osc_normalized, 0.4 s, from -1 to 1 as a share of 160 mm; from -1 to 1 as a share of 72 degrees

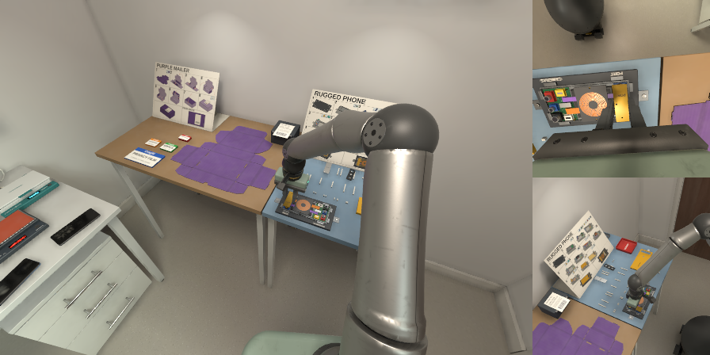R 565 106 44, 1 0 -100, 33 94 0, 24. Base. Camera 14 156 691, 71 5 -70, 7 -100 0

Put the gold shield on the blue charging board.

[0.007, -0.001, -0.044, 0.000, 0.000, 0.012, 0.73, 0.000, 0.000, 0.000]
